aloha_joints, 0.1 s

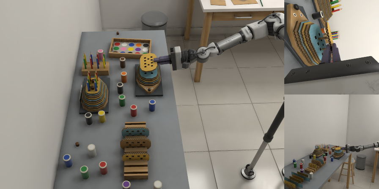R joints 99 80 -113 109 -44 -18 -150, 775 -298 110, 99 -2 -16, 16 0 99, 6. Torso joints 661. Base. Camera 889 808 1032, -3 -69 -72, -100 4 0
[1.720, 1.404, -1.975, 1.911, -0.768, -0.322, -2.611, 0.06, 0.661, 0.000, 0.000, 0.000]

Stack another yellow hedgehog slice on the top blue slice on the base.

[1.721, 1.391, -1.978, 1.904, -0.779, -0.319, -2.611, 0.06, 0.661, 0.000, 0.000, 0.000]
